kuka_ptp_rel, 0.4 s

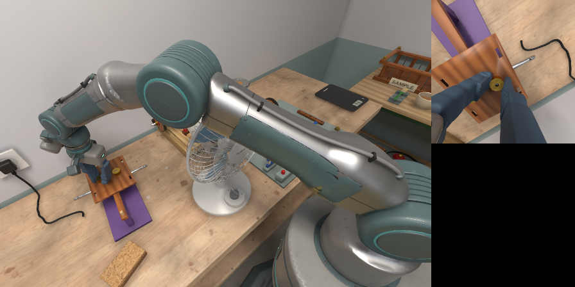R joints -21 59 59 2 55 79, 724 279 102, 10 6 -99, 85 51 12, 23. Torso joints 273. Base. Camera 135 322 658, 49 -52 -70, -75 -66 -4

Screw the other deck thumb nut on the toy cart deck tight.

PTP_REL {A1 -1.09, A2 0.84, A3 -1.74, A4 -6.32, A5 3.08, A6 53.68}
GRIP(18.3)
